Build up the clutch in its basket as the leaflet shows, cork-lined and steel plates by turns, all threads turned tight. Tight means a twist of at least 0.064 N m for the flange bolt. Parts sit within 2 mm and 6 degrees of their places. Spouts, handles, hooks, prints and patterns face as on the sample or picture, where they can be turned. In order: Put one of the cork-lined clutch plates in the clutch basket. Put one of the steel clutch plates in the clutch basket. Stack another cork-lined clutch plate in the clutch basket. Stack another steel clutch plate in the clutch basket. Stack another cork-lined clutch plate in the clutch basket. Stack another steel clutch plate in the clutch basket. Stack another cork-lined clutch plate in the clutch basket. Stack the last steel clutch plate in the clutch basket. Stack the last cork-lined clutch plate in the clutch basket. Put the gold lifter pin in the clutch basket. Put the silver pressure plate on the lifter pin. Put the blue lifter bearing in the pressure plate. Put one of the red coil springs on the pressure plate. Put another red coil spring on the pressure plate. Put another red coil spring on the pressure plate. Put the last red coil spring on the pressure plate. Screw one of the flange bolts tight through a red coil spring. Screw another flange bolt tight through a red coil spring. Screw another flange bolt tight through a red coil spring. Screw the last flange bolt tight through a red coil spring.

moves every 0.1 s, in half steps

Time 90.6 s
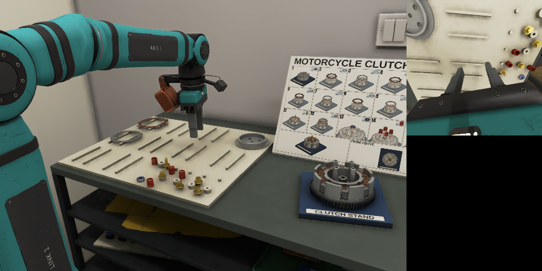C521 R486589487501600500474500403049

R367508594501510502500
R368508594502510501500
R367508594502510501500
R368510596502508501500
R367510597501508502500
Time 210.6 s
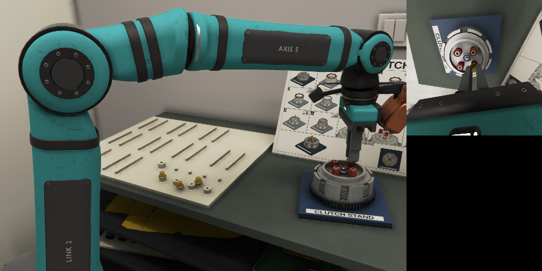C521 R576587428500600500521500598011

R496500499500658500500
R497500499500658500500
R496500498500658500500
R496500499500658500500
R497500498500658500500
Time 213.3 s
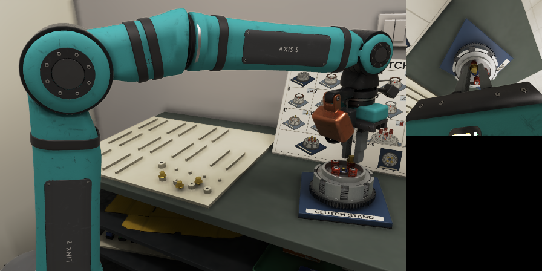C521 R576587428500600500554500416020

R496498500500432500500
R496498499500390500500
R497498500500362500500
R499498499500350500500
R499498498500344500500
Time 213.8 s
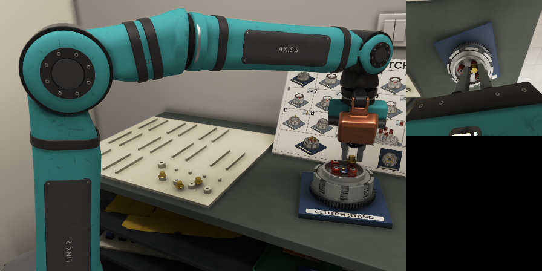C521 R576588428500600500597500474020

R497498499500342500500
R498496498500340500500
R496496500500340500500
R496496499500340500500
R496496498501340498500
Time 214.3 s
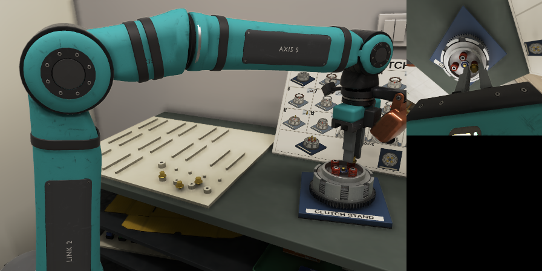C521 R576587428500600500571501570020

R497496497501340498500
R499496498502340499500
R497498499500340500500
R498498499500340500500
R498498498500340500500
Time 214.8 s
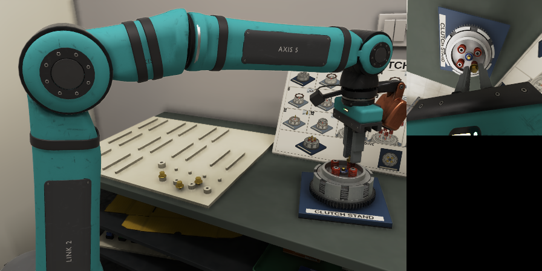C521 R576587428500600500475500597020

R498496498500340500500
R498496499500340500500
R498496499500340500500
R497496500500340500500
R497496499500360500500
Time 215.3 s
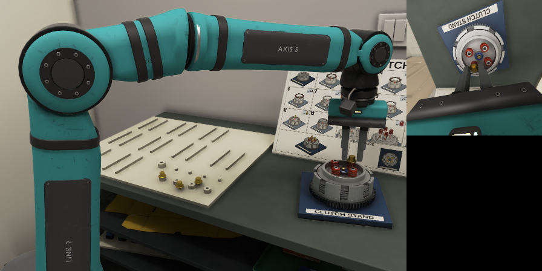C521 R576587428500600500404500527020

R497496499500404500500
hold
R498498498
hold
hold
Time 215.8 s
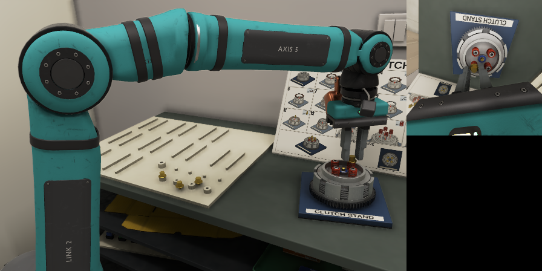C521 R576587427500600500400500495020

R498498500500500500480
hold
hold
hold
R496496498502520500500
R496496498502564500500
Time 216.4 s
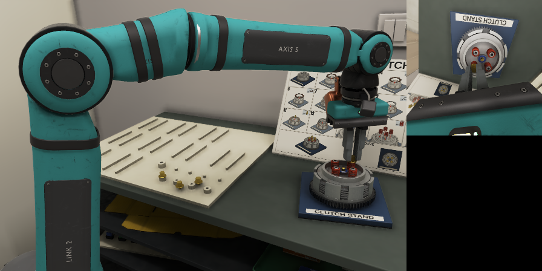C521 R576587428500600500400500496011

R496496498502608500500
R498498498500640500500
R498498498500654500500
R497498499500658500500
R497498499500660500500
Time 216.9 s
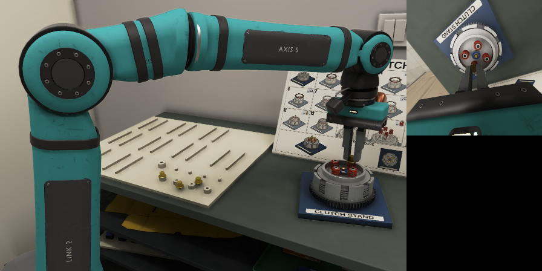C521 R576587428500600500429500571011

R497498500500660500500
R498498499500660500500
R496498499500660500500
R498498500500660500500
R498498498500660500500
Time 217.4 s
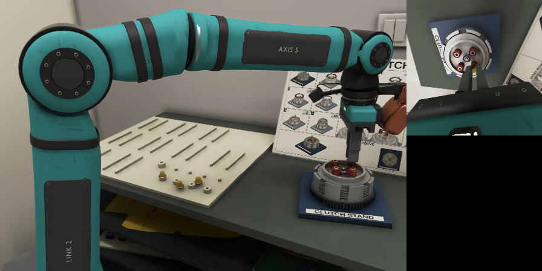C521 R576587428500600500526500597011

R498498499500660500500
R497498499500660500500
R496498498500660500500
R497498497500660500500
R496498498500660500500
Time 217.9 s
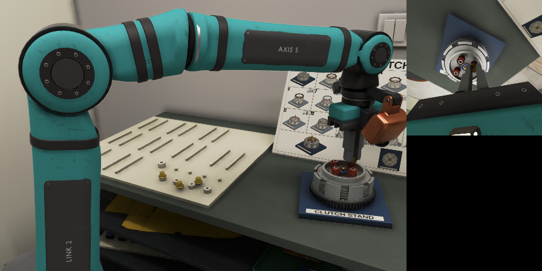C521 R576587428500600500597500526011

R496498499500660500500
R496498498500660500500
R498498498500660500500
R497498499500640500500
R496498498500596500500
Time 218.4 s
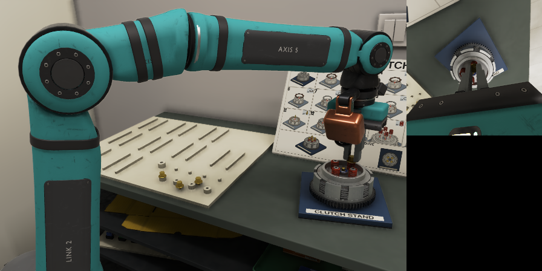C521 R576588428500600500572500430011

R496498499500552500500
hold
hold
hold
hold
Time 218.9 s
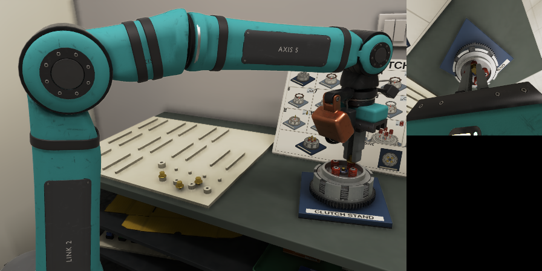C521 R576588428500600500554500416011

R498496499
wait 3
R498496499500500500510
R498496499500500500509
hold
R497498498
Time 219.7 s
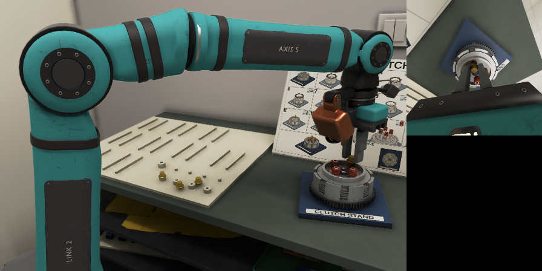C521 R576587428500600500554500416020

R497498498500486500500
R496498500500448500500
R496498499500408500500
R496498499500374500500
R499498499500354500500
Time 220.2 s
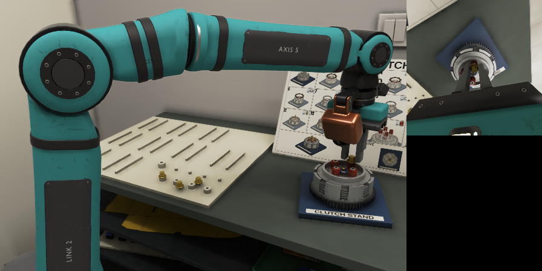C521 R576588428500600500580500440020

R499498498500346500500
R499496498500342500500
R498496499500340500500
R496496498502340500500
R496498499500340498500
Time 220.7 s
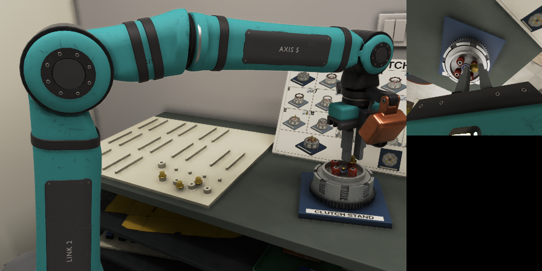C521 R576587427500600500593500537020

R496498499501340498500
R498498499501340498500
R499496499500340500500
R497496499500340500500
R497496499500340500500
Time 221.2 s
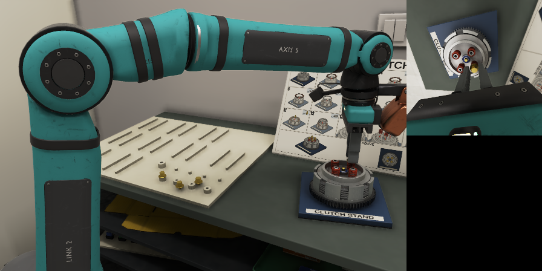C521 R576588428500600500514500599020

R496498499500340500500
R498498498500340500500
R498498499500340500500
R498496499500340500500
R498496499500340500500
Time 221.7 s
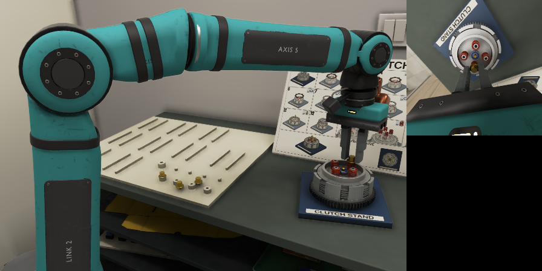C521 R576588428500600500421500562020

R497496500500346500500
R497498499500386500500
R498498499500432500500
hold
R498496498502490500500
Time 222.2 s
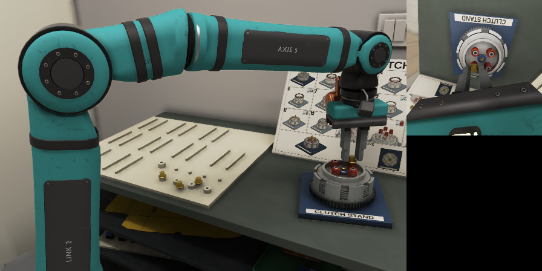C521 R576588428500600500400500496020

hold
R498496498502500500480
R496498500500500500500
R496498500
hold
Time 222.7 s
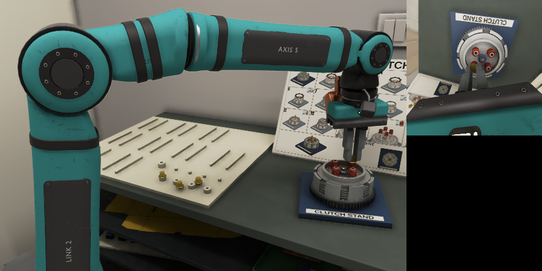C521 R576588427500600500400500495011

R496498500500508500500
R496498500500546500500
R496498500500592500500
R496498498500630500500
R498498498500650500500
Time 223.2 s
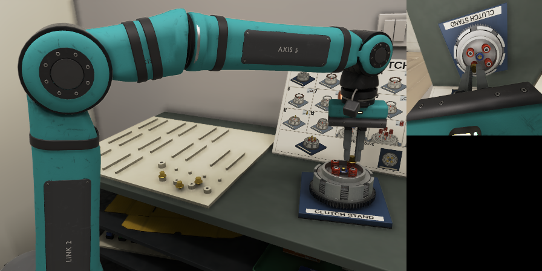C521 R576588427500600500408500538011

R498498499500658500500
R497498499500660500500
R497498500500660500500
R497498500500660500500
R496498498500660500500
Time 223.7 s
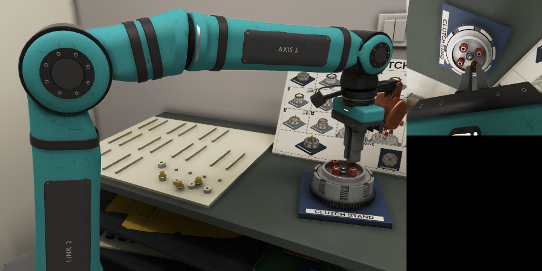C521 R576588428500600500486500599011

R496498499500660500500
R498498498500660500500
R498498498500660500500
R497498499500660500500
R497498499500662500500
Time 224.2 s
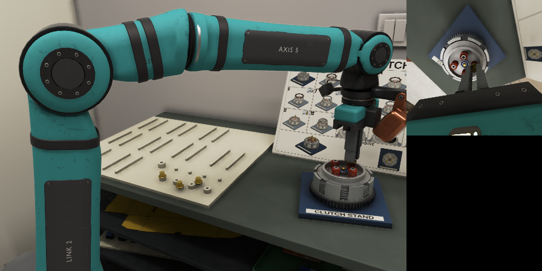C521 R576588428500600500579500562011

R496498499500662500500
R497498498500660500500
R496498499500660500500
R496498497500660500500
R496498498500660500500
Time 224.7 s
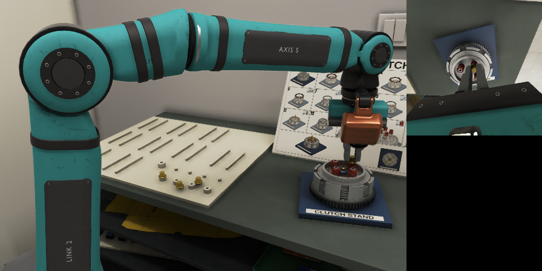C521 R576588428500600500593500462011

R498498499500652500500
R496498497500614500500
R496498498500568500500
hold
hold
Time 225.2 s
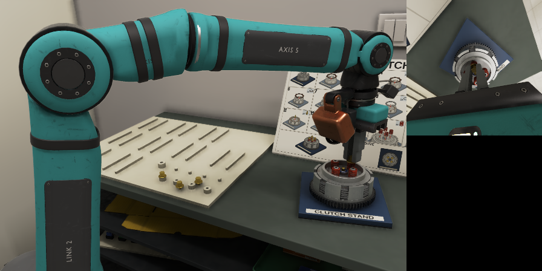C521 R576588428500600500555500416011

hold
hold
R498496499
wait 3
R498498499500500500510
R498498499500500500509
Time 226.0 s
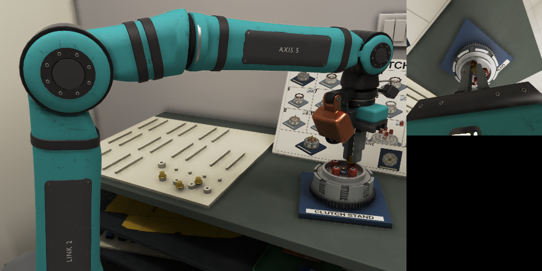C521 R576588428500600500554500416021

hold
hold
R497496498500496500500
R497496498501464498500
R496498499501420498500
R496498499501380498500
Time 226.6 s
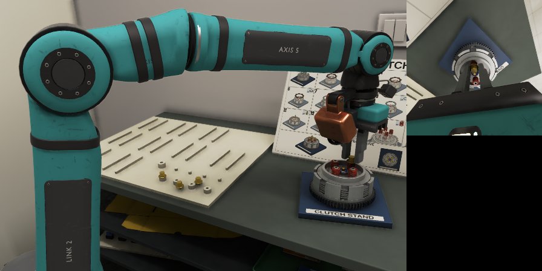C521 R576588427500600500565500424020

R496498499500358500500
R497498500500350500500
R497496499500348500500
R497496499499346498500
R498496498500346498500
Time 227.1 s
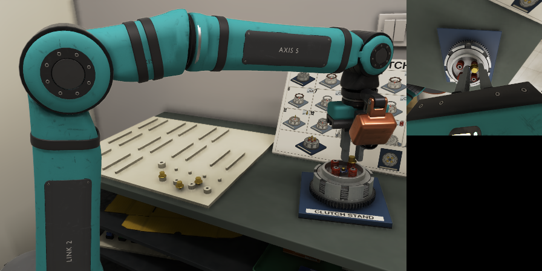C521 R576588428500600500600500509020

R498498498500346498500
R498498499500346500500
R498498499500346500500
R497496497500346500500
R496496498500346500500
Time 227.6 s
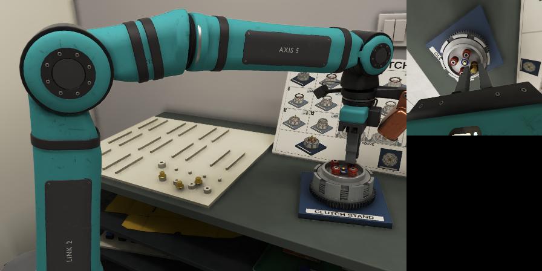C521 R576588428500600500545500589020

R497496499502346499500
R498498499502346499500
R498498498502346498500
R498498498500346498500
R498496499501346498500
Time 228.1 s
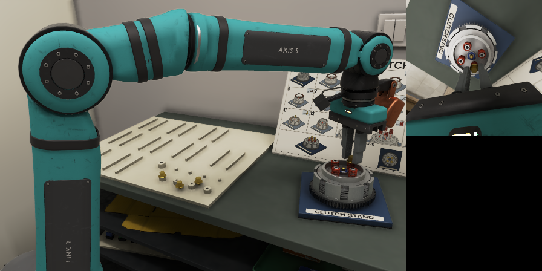C521 R576588427500600500449500586020

R498496499500346500500
R497496500500346500500
R497498500500346500500
R497498499500346500500
R498498499500346500500
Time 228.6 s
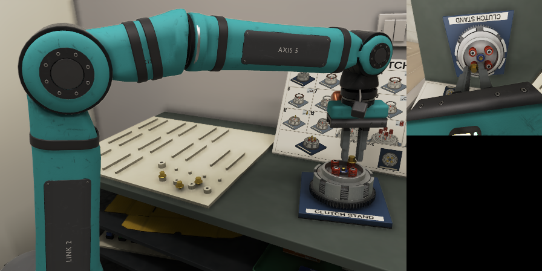C521 R576588428500600500400500503020

R498498498500346500500
R498496498500346500500
R496496499500350500500
R498496499500382500500
R497498500500426500500
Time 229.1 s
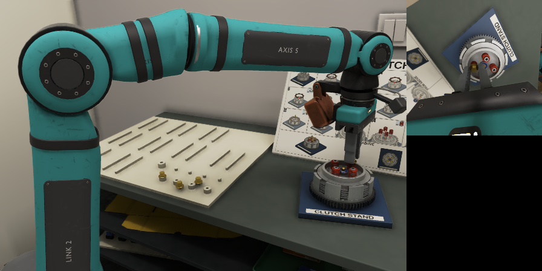C521 R576588427500600500442500419020

hold
R497498499
hold
R497496499500500500480
hold
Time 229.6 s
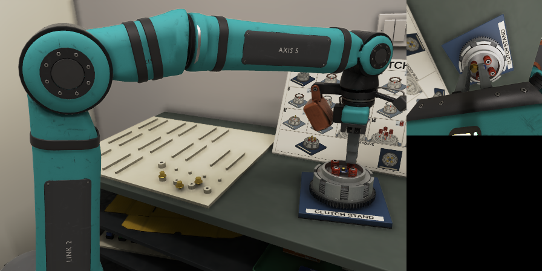C521 R576588428500600500455500411012

hold
hold
R497496499500502500500
R497496499500534500500
R497496499500576500500
R497496499500616500500
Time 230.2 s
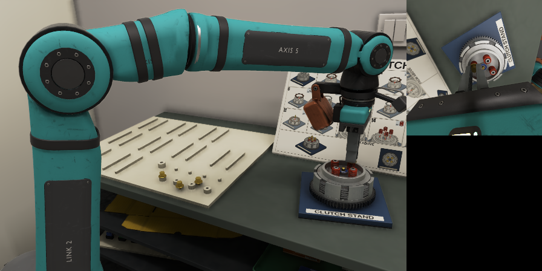C521 R576588428500600500444500417011

R498496497500636500500
R497496497500644500500
R497498498500646500500
R496498498500648500500
R497498497500648500500
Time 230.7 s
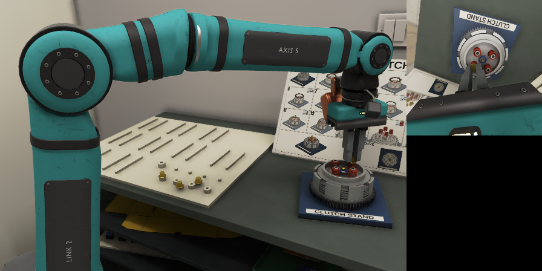C521 R576588428500600500400500494011

R496498498500648500500
R496498499500646500500
R497498497500624500500
R496498498500596500500
R496498498500572500500
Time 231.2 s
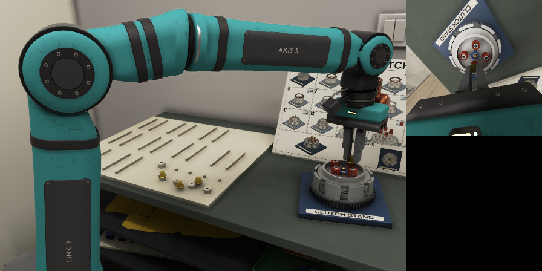C521 R576588428500600500432500573011

R496498499500558500500
R497498498500552500500
R497498498500552500500
R497498498500572500500
R496498498500600500500
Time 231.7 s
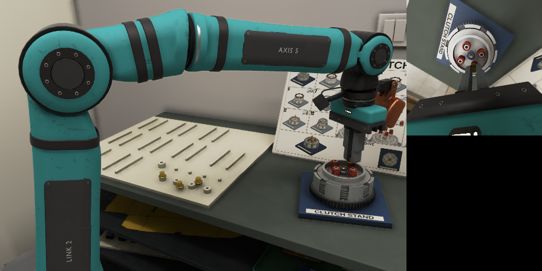C521 R576588428500600500464500593011

R496498499500624500500
R496498499500640500500
R496498498500644500500
R496498498500648500500
R496498499500648500500
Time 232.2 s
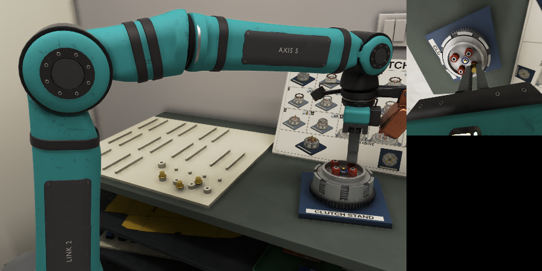C521 R576588427500600500548500588011

R496498500500648500500
R496498498501648502500
R496498499502646501500
R496498500502634501500
R496498499500618500500
